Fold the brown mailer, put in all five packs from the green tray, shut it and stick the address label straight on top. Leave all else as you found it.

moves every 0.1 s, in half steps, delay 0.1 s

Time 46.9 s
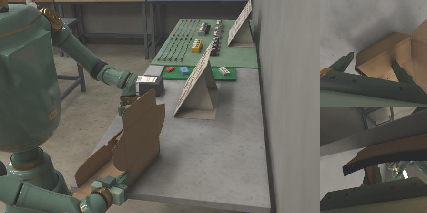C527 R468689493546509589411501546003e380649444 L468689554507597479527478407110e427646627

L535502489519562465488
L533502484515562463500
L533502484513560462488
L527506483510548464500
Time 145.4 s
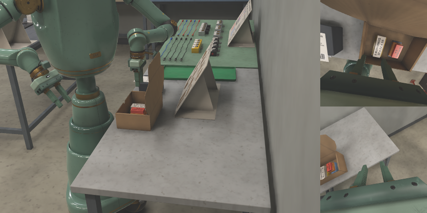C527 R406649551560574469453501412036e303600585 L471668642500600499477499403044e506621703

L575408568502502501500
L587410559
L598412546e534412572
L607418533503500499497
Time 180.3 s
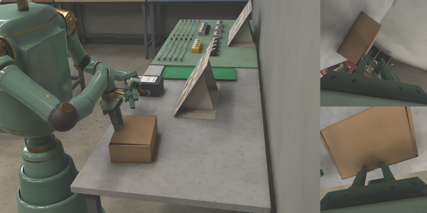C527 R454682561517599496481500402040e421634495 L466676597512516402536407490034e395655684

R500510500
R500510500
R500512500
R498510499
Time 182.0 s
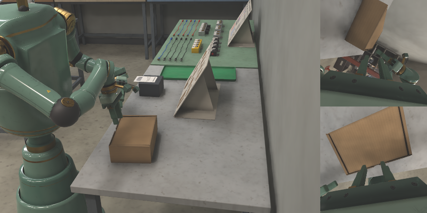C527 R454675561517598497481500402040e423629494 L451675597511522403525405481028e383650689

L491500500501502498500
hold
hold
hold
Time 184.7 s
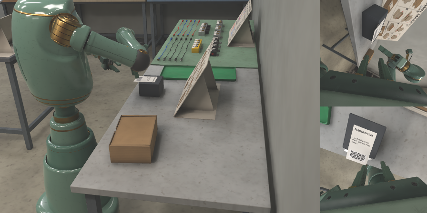C527 R463675680516599506538499408040e474628605 L437674706561524425530405494028e332649747

hold
hold
hold
hold
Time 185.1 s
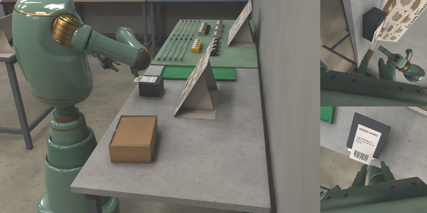C527 R463675681516599506539500408040e475628609 L436674707562524425530405494028e330649749

hold
hold
hold
hold
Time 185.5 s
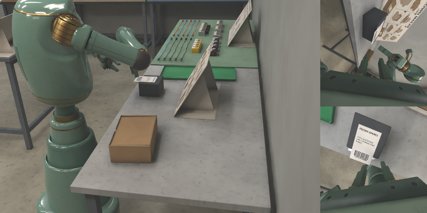C527 R463675681516599506539500408040e475628609 L436674708562524425530405494028e330649749

L518508496
L540518489
L562528485
L572532483
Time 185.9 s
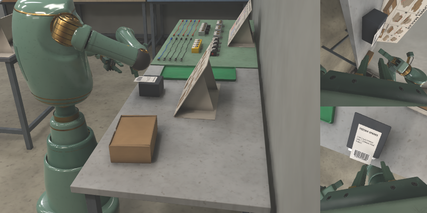C527 R463675681516599506539500408040e475628609 L442677706562524425530405494028e335652748

L564528486
L546522490
L522512496
L507502499500500500500
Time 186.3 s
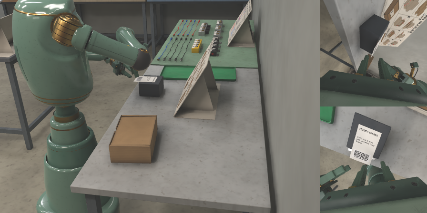C527 R463675681516599506539500408040e475628609 L454682703561524425530405494028e348659746

L500500500
L498500499
R500498496 L500502496
R506490480 L510506485
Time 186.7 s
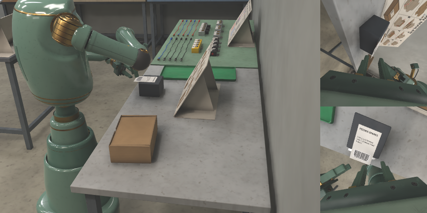C527 R463675681516599506539500408040e475628609 L455683703561524425530405494028e349659745

R512480464 L520512474
R521472448 L525514466
R524466436500500500497 L525512466500502500497e526516475
R524464433 L522506471e525514479
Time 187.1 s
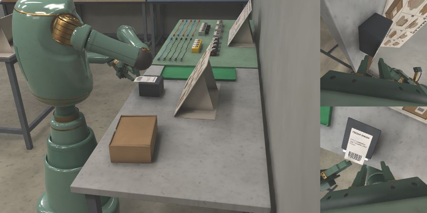C527 R466670672516598507539500408040e477625602 L459686697561524424530405494028e352661742

R523464435 L519502476
R521470443 L512500486
R516478456
R510486476 L498500499
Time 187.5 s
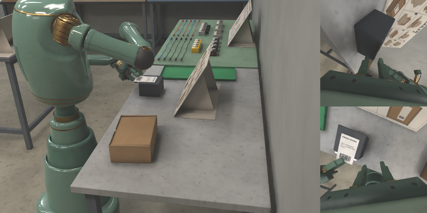C527 R470663659516598507539500408037e480620588 L462686693560524424530405494025e357664739

hold
hold
L500498500500500500475
hold
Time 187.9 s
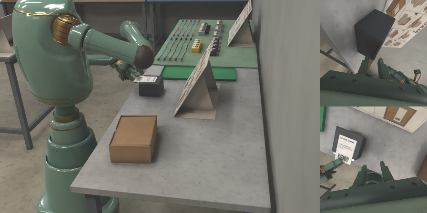C527 R471662658516599507539500408037e480618585 L462686693561524424530405494025e357664739

hold
hold
hold
R500500500 L493504501
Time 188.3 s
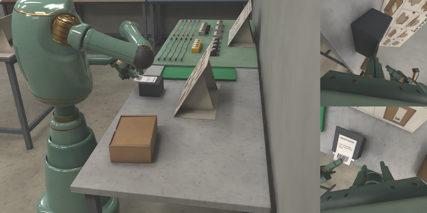C527 R471662658516598507539500408037e480618585 L462684693561522424528404494002e357664739

L486494502
L473486504
L462478507
L462474507
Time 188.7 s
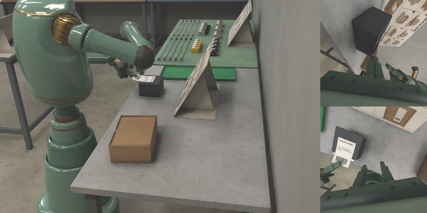C527 R471662658516599506539500408037e480618585 L459682694561524424530405494000e354663741

L462476507
L462476507
L460476508500500500500
L461478506
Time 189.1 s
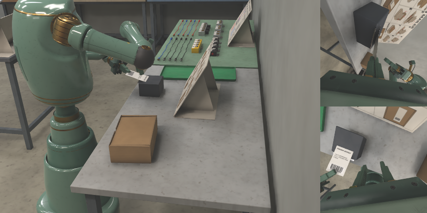C527 R471662658516599507539500408037e480618585 L451677696561524424530405494000e346659745

L468480506
L483488502
L495496502
hold
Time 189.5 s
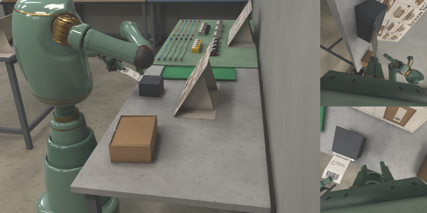C527 R471662658516599507539500408037e480618585 L445674697561524424530405494000e340655747

hold
L486478502
L480454503e481482515
L521442495e525500517
L575440483497502496500
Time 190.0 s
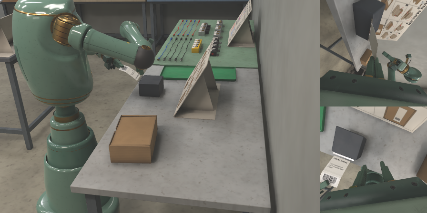C527 R471662658516599507539500408037e480618585 L443669697561524425530405494000e337653749

L608446471496504491500
L613454464498504487500
L592470467498502490500
L564486473498502495500e569518471
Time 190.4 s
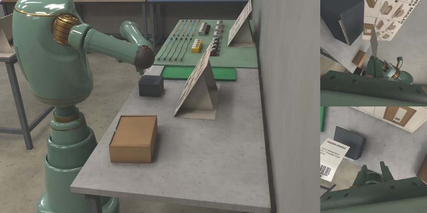C527 R471662658516599506539500408037e480618585 L463658692560520423525403495000e359659749

Re497508501 L533496484499500497500e536512478
hold
hold
hold
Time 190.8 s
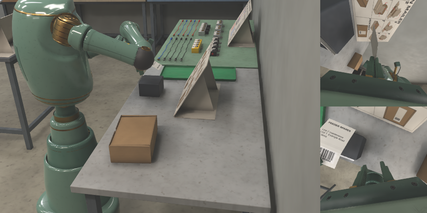C527 R471662658516599506539500408037e480619585 L472656688560518422523403495000e369662745

hold
hold
B500499500
B498497501
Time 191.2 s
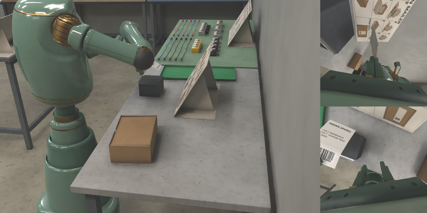C527 R471662658516599506539500408037e480619585 L472656688560518422522403495000e369662745

B495494501
B493490502
B491486503
B488482503
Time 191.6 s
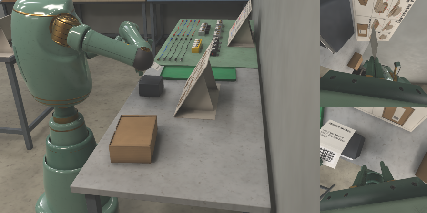C527 R470662655516599506539500408037e479619582 L471656685561518423522403495000e367662742

B486479503
B484476504
B482474505
B480470506
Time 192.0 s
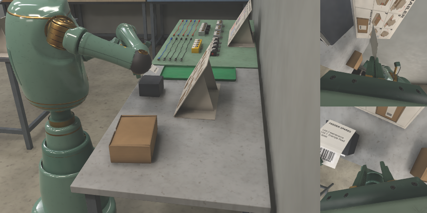C527 R468662647516599507540500408037e477619573 L468656677561518423523403495000e364662732

B479467506
L499498497 B477465506
B475463507
B474461507
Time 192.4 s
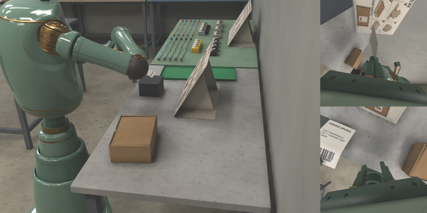C527 R464662631516599507542500409037e474619559 L463656662563518424523403496000e358662716

B473459508
B472458508
B471456508
B470455508
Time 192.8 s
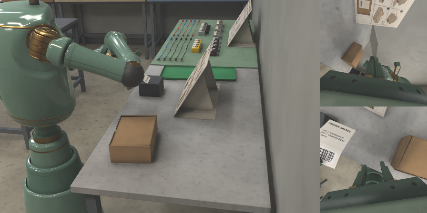C527 R459662613516599507544500410037e471619541 L458656643565518426523403496000e352662695

B470455508
B470454508
B470455508
B470454509
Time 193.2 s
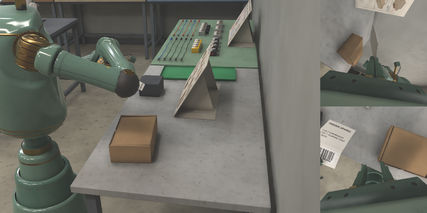C527 R454662592515598508546500411037e468619521 L452656623566518427523403497000e345662672

B471455508
B470456508
B471458508
B473459508
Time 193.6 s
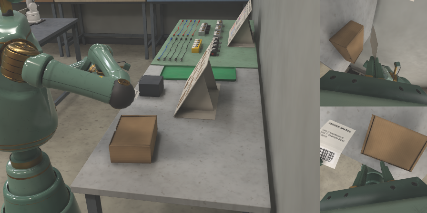C527 R450662574515599508548500412037e466619500 L448656604568518429523403497000e339662649

B474460507
B475462507
B476464506
B478466506
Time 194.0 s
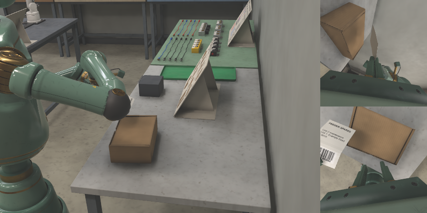C527 R447662553515599509550500413037e464619482 L443656583570518431523403498000e334662628

B480470506
B481472505
B483475504
B485478504
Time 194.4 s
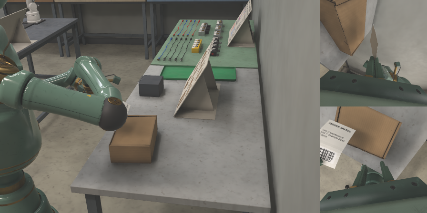C527 R444662539515599509552500414037e463619468 L441656569571518432523403498000e330662611

B488482504
B490485503
B492488502
B495492501
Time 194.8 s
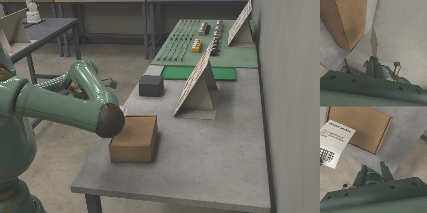C527 R443662530515599509553500415037e463619460 L439656560572518433523403498000e328662601

B497496501
hold
hold
hold
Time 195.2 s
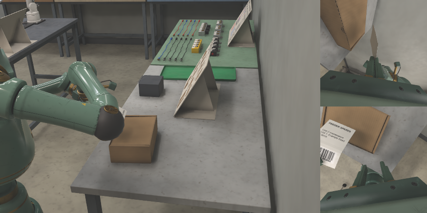C527 R442662527515599509553500415037e462619457 L438656557572518433523403499000e328662598

hold
R523504499500508500500 L521508495501500498500
R549508501500520500500 L548520491500500496500
R580514499500534500500 L574532487498500495500
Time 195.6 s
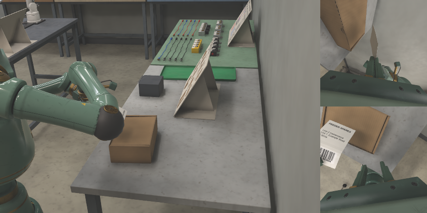C527 R444663528515598509551500414037e462619457 L440657557572518433522403498000e329662598

R603516497500546500500 L587538485498502495500
R615514497500556500500e499500493 L578534484500500496500
R612508498501562498500e501498503 L556524488502500496500
R585504497501552498500 L528512494
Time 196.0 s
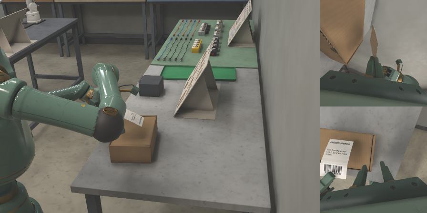C527 R465666527516599503521500402037e462619454 L457664554572514432518402499000e344664591

R559500499501538498500
R531498501501520498500
hold
hold
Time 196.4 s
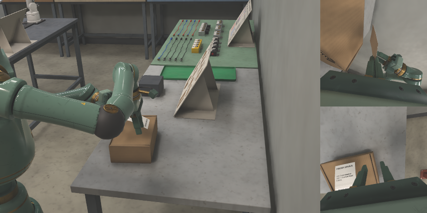C527 R478666527517599499492500400037e463617456 L460666553572514432517402498000e348664589

R498500499
R499502502 L500502500
R499506524 L498516499500498500500
R498510551 L496530498
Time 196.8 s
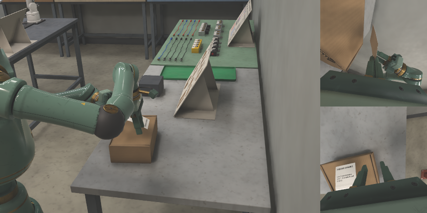C527 R479666527517598499492500400037e463617456 L460666553572514432518402498000e348664589

R496512572 L494534499499500502500
R498514582 L494534499500500504500
R497520580 L492532498501500507500
R496524568 L491532500501500512500
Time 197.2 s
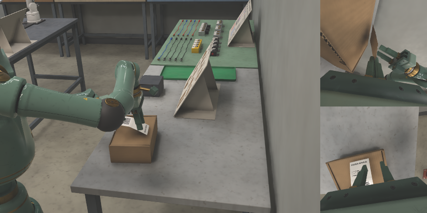C527 R478670541517599498492500400037e461619470 L459673553572515432519402499000e347665587

R497532544 L491530500501500516500
R500538522 L491526500502500517500
R499540506 L494516499
R500538500 L496506498500500504500
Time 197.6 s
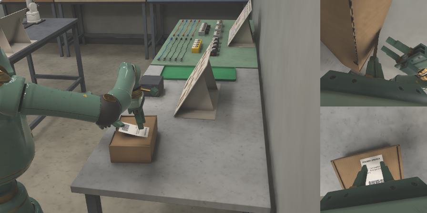C527 R478676551517599498492500400037e457622481 L457680553570523433529404498000e346664589

R500522500 L498500499
hold
hold
R498500499
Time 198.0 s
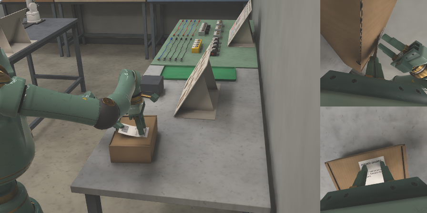C527 R478682551517599499492500400037e456624481 L457680553570524433531405498000e346664589

hold
R498506499
R500512500
R500516500
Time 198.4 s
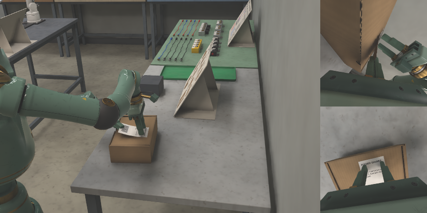C527 R478682551517598499492500400037e456625481 L457680553570524433531405498000e346664589

R498516499
R498516499500500500497
L500500500500500500500
R500512500
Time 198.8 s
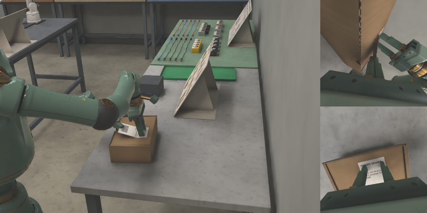C527 R478683551517598498492500400036e455625482 L457680553570525433531405497000e346664589

hold
R500510500
hold
hold
L500500500498500499516
